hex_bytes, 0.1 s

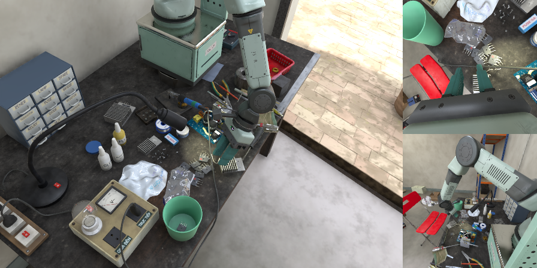R 102 764 535, -40 87 -29, -33 15 93, 33. Camera 853, 4 78 63, 100 -6 0

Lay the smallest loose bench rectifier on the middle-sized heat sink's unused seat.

7338D18047257E5900A77
